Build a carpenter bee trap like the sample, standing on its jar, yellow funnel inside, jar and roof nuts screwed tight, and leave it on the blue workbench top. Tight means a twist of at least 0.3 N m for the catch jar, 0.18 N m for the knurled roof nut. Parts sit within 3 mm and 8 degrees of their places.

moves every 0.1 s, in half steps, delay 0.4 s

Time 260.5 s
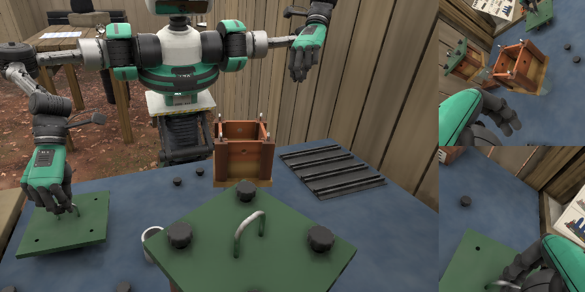C530 R420600363500600500511500401000t515540624i524551626m506550626r490540565l479539559e357544449 L561553444511599491563500577022t515472625i524435625m506434625r490460566l478461559e590542538

R553410518502504501500r500500497l500500498e535460478 Le500500500
R553410518500504500500l500500498e537458479
R554410520500504500500r500501497l500500498e541456480
R558414522500506500500l500501498
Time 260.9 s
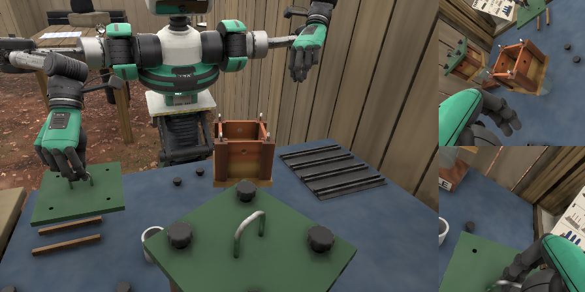C530 R432581367500600500508500400000t516542624i523549625m508549625r490540561l479540556e361539445 L561553444511599491563500577022t515472625i524435625m506434625r490460566l478461559e590542538

R564420524500506500500r500501498l500501498
R576434526500506500500
R585450529502506501500r499501499l500501499
R593468531500508500500l500501499e577462479
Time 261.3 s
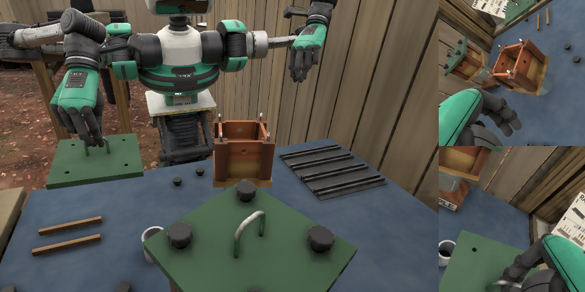C530 R443562371500600500505500400000t516542624i523549625m508549625r490541558l479540553e369531440 L561553444511599491563500577022t515472625i524435625m506434625r490460566l478461559e590542538

R596484535500510500500r500501499e580466483
R598494535500510500500r500501499e584474484
R598498535500508500500e587480487
R598498535500508500500e589484492
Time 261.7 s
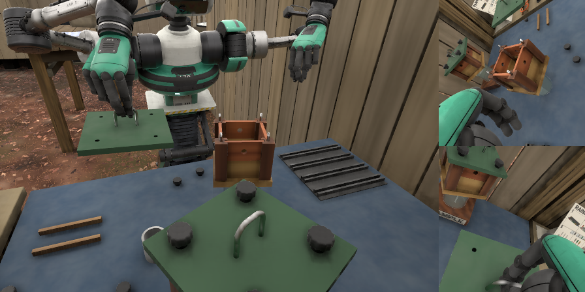C530 R460549376500600500500500400000t516542624i523549625m508549625r490541557l478541552e381523435 L561553444511599491563500577022t515472625i524435625m506434625r490460566l478461559e590542538

R599498533500508500500r500501500e594486498
R600498534498508499500e600486504
R598498535498508499500e597488512
R596498535500508500500e597494518
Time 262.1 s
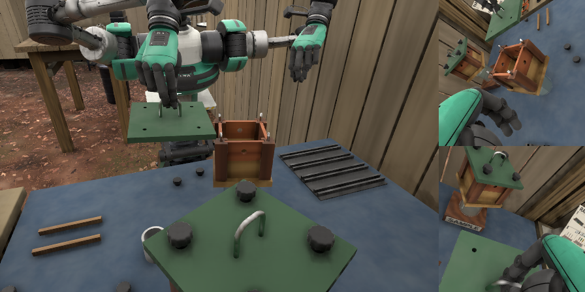C530 R481548383500600500493500400000t516542624i523549625m508549625r490542556l478542551e399516432 L561553444511599491563500577022t515472625i524435625m506434625r490460566l478461559e590541538

R592498533500508500500e597498524
R575504527499506497500
R549516519499504497500
R525516508
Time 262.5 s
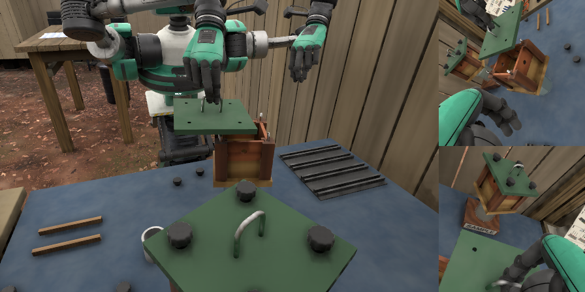C530 R503548390500600500486500401000t516542624i523549625m508549625r490543556l478542551e420514432 L562553444511599491563500577022t515472625i524435625m506434625r490460566l478461559e590542538

R508508503500502500500
hold
hold
hold
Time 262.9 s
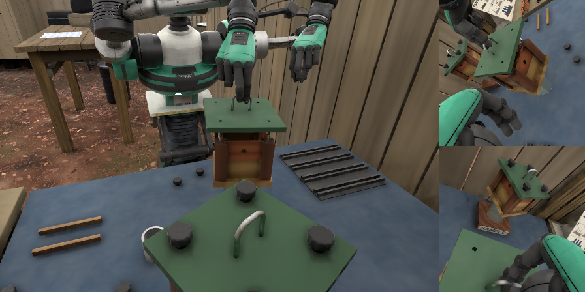C530 R517551395500600500482500402000t516542624i523549625m508549625r490543556l478542551e437514436 L562553444511599491563500577022t515472625i524435625m506434625r490460566l478461559e590542538

R498502499499506496500
R498506499500510494500
R498506499500512494500
R498506499500512494500
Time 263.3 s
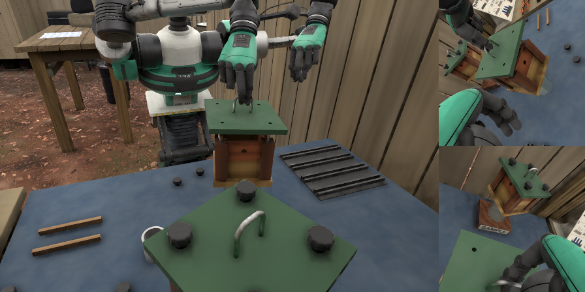C530 R517551395500600500481500402000t516542624i523549625m508549625r490543556l478542551e438515436 L561553444511599491563500577022t515472625i524435625m506434625r490460566l478461559e590542538

hold
R499500502
hold
hold
